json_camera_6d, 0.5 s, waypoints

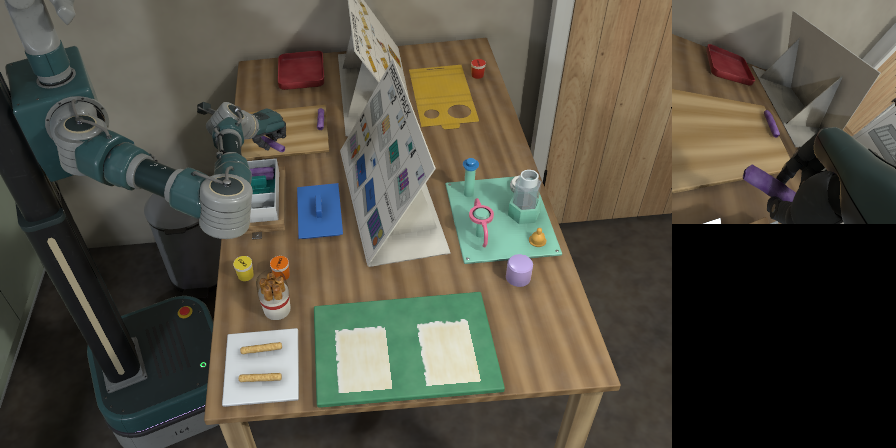R -166 -209 1773, 15 52 84, 59 -73 34, 6, tips 15 32 124, 16 60 125, 6 45 64, -10 42 58, -22 41 52. Base. Camera 1995, -8 -70 -71
{"arm": {"position": [-0.166, -0.209, 1.773], "rotation": [-0.795, -0.442, 0.416, 0.587, -0.733, 0.343], "gripper": 0.006, "thumb": [0.015, 0.032, 0.124], "index": [0.016, 0.060, 0.125], "middle": [0.006, 0.045, 0.064], "ring": [-0.010, 0.042, 0.058], "little": [-0.022, 0.041, 0.052]}, "base": [0.000, 0.000, 0.000]}

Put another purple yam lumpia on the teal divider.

{"arm": {"position": [-0.191, -0.160, 1.727], "rotation": [-0.986, -0.076, 0.148, 0.135, -0.888, 0.439], "gripper": 0.000, "thumb": [0.016, 0.039, 0.123], "index": [0.016, 0.053, 0.123], "middle": [0.006, 0.045, 0.064], "ring": [-0.010, 0.041, 0.058], "little": [-0.021, 0.041, 0.052]}, "base": [0.000, 0.000, 0.000]}
